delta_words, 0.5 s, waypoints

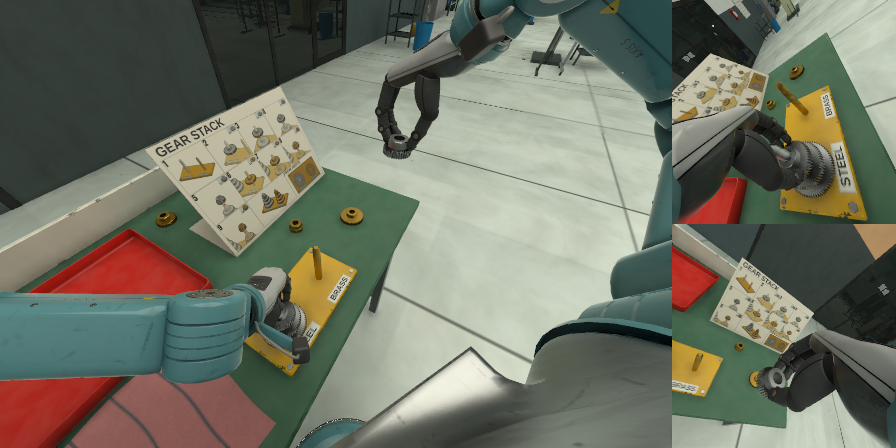R 102 187 358, 0 100 -1, -62 1 79, 22, tips 13 27 124, 25 66 125, 6 62 124. L -104 434 187, 0 100 0, -3 0 -100, 42, tips 15 -19 124, 24 -75 126, 6 -75 125. Base. Camera 525, 0 73 68, 100 0 0

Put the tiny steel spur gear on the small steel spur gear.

R left 39 down 29 near 33 ccw 10 close 15t505533487i496480492m499488494 L left 11 up 51 near 2 ccw 1 close 1t499501500i500500500m500500500 B500500500
